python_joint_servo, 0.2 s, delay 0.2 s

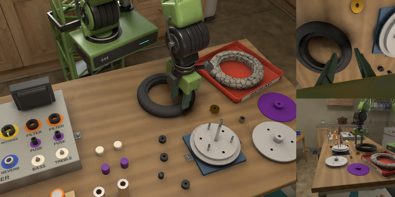R joints 4 25 130 0 25 91, 632 -37 55, 0 0 -100, 100 -8 0, 48. Torso joints 567. Base. Camera 1106 -507 769, -55 40 -73, 58 81 0
arm.servo_j([0.065, 0.438, 2.263, -0.003, 0.439, 1.585])
arm.gripper.move(0.048)
torso.move(0.567)
base.move(0.000, 0.000, 0.000)

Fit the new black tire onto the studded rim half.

arm.servo_j([0.060, 0.481, 2.279, -0.004, 0.380, 1.591])
